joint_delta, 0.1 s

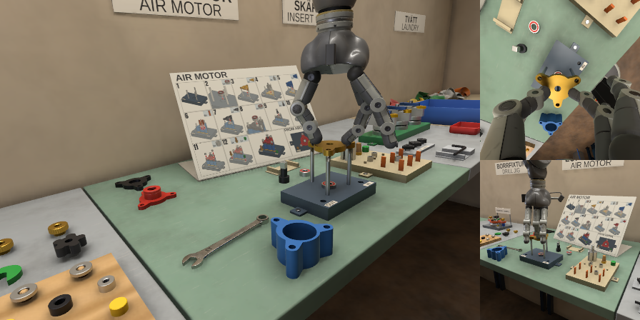R joints 5 38 0 123 -4 24 138, 493 -37 133, -1 1 -100, -87 -49 1, 33, tips 0 -30 176, 30 95 176, 0 26 178, -30 95 176. Torso joints 938. Base. Camera 180 424 250, 76 -58 -28, -62 -78 -7

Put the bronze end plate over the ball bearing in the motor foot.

R500504500500502494501485t500525490i500500500m500464483r500500500 B500500500
